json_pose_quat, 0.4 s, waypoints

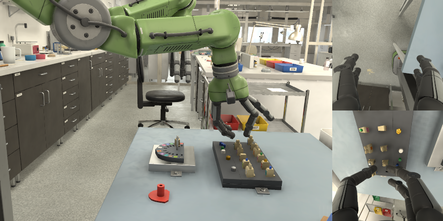R 548 -6 64, 22 15 -96, -96 18 -20, 19, tips 18 -31 147, 18 5 144, -18 8 146, -18 -99 132. L 454 333 157, 0 0 -100, 0 -100 0, 126, tips 18 74 147, 18 -74 147, -18 -74 147, -18 74 147. Base. Camera 307 -755 298, 9 97 -24, 100 -9 2
{"right": {"position": [0.548, -0.006, 0.064], "rotation": [0.136, -0.642, 0.755, -0.014], "gripper": 0.019, "thumb": [0.018, -0.031, 0.147], "index": [0.018, 0.005, 0.144], "middle": [-0.018, 0.008, 0.146], "ring": [-0.018, -0.099, 0.132]}, "left": {"position": [0.454, 0.333, 0.157], "rotation": [0.000, -1.000, 0.000, 0.000], "gripper": 0.126, "thumb": [0.018, 0.074, 0.147], "index": [0.018, -0.074, 0.147], "middle": [-0.018, -0.074, 0.147], "ring": [-0.018, 0.074, 0.147]}, "base": [0.000, 0.000, 0.000]}

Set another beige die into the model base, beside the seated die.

{"right": {"position": [0.547, -0.007, 0.038], "rotation": [0.137, -0.649, 0.748, -0.009], "thumb": [0.018, -0.031, 0.146], "index": [0.018, 0.004, 0.145]}, "left": {"position": [0.453, 0.333, 0.157]}}
